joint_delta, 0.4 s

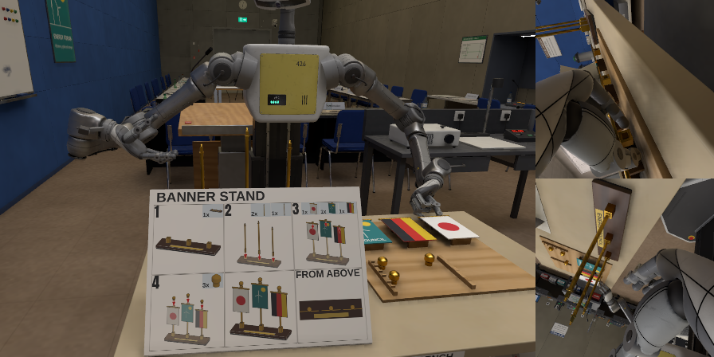R joints -10 53 20 88 -53 100 -76, 407 -426 293, 23 91 33, -10 36 -93, 104, tips 9 -10 133, 25 112 135, 7 113 135, -11 113 131. L joints -19 60 -23 97 -21 25 -13, 467 422 22, 88 0 -48, 0 100 0, 17, tips 15 -27 134, 16 -74 135, 7 -47 80, -11 -44 72. Torso joints 788. Base. Camera 1481 -293 509, -94 15 -31, 15 99 2

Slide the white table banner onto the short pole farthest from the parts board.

L500500500500500500500490t501492500i500506500m500500500r500500500 B500500500
